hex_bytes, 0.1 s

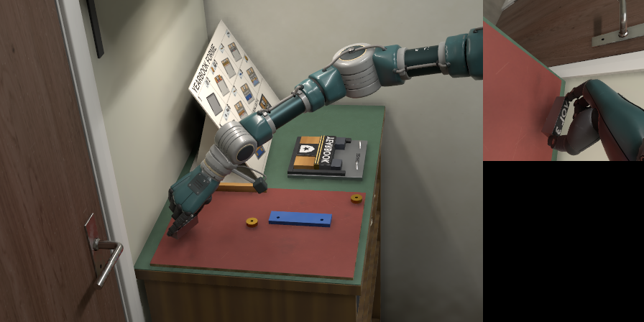R -223 1043 1453, -40 85 33, -62 2 -79, 42, tips 15 10 124, 16 90 128, 6 43 65, -10 40 58, -21 39 52. Base. Camera 1096, -5 52 85, 100 9 0

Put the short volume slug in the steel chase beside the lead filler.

7F575879D87D8078D0B7480080080080080080080080D7EC800800800800800800800800800
